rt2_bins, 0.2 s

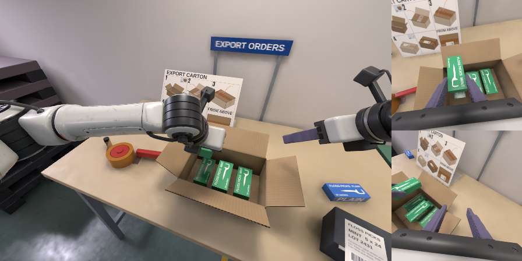R 514 -267 1082, 65 18 -74, 26 -97 0, 62. L 521 -2 1024, 58 -17 -80, -28 -96 0, 51. Base. Head 4 38. Camera 156 6 1372, 79 5 -61, 7 -100 0

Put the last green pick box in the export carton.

0 128 128 128 128 128 128 132 122 131 98 128 128 128 162 128 128 128 128 128
